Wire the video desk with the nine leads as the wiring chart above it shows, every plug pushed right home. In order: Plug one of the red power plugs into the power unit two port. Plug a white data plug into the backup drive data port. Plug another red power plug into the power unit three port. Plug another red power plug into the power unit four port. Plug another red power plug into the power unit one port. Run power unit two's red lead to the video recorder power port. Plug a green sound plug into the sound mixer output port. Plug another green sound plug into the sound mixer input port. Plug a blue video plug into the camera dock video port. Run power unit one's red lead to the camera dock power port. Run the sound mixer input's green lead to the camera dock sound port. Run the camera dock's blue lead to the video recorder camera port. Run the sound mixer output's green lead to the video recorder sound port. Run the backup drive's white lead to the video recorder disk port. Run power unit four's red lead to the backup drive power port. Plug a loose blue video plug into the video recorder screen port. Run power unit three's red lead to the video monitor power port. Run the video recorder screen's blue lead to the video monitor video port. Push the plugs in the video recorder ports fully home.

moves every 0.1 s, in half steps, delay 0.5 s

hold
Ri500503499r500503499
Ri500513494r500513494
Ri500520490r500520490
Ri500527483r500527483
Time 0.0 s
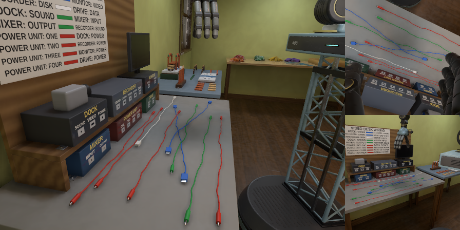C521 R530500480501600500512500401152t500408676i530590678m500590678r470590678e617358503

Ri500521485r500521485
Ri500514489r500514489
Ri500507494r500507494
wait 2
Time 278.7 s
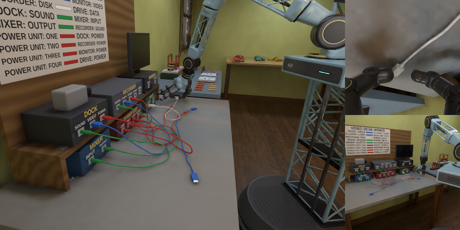C521 R511604603471589535412489454030t500472658i530624657m500525660r470625657e566440539

Rm500495500
Rt500501502m500495500
Rt500500501i500500501m500495497
Rt500507498i500497503m500485491r500496503
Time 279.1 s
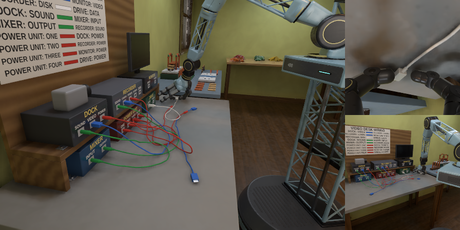C521 R511605604471589535411489455024t500476656i530624657m500523660r470625657e566441539

Rt500514494i500493506m500476484r500493506
Rt500516493i500493506m500477485r500493506
Rt500518492i500492506m500476486r500492506
Rt500517493i500492506r500492506
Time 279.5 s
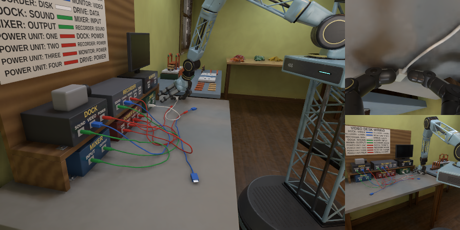C521 R511605604471589535411489455017t500477656i530625657m500518660r470625657e565441539

Rt500517492i500492506m500475485r500492506
Rt500517492i500492506m500474484r500492505
Ri500492505r500492505
hold
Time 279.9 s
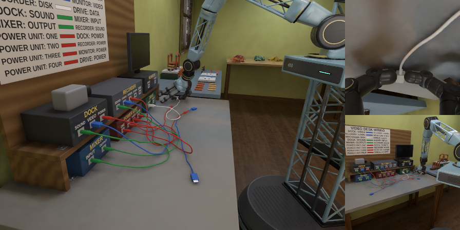C521 R511606604471589535411489455011t500478655i530619661m500513657r470619662e565441539

Ri500492505r500494503
hold
Rt500518491i500492505r500495502
Rm500475484r500495502
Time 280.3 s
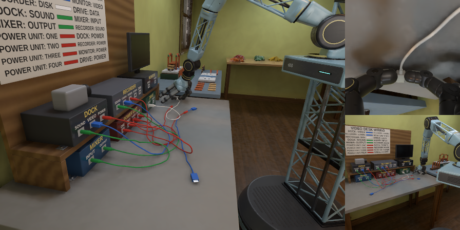C521 R511605603470589535412488455011t500479655i530616664m500513658r470609669e566441540

hold
R499506497i500492505r500496502
R499502497
R500496500
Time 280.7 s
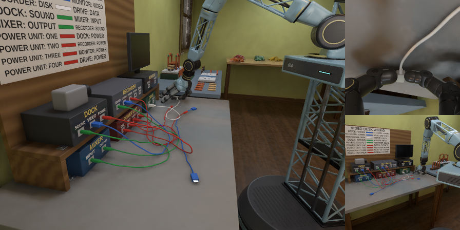C521 R511605603470589535412488455011t500479655i530614665m500513658r470600674e566440541

R503488499t500518489i500492505m500474483
R507476500i500492505
R511466497i500492505
R514460496t500515491i500491504m500478487r500498500
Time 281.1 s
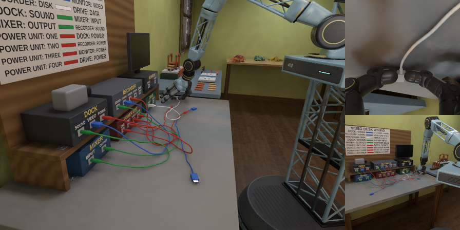C521 R511605603470589534412487455010t500480656i530611667m500513659r470595676e567440541

R514464496t500511493i500491504m500483491r500495502
R507478500t500508495i500491504m500488494r500495502
Rt500508496m500489495r500499501
Ri500498501r500502499
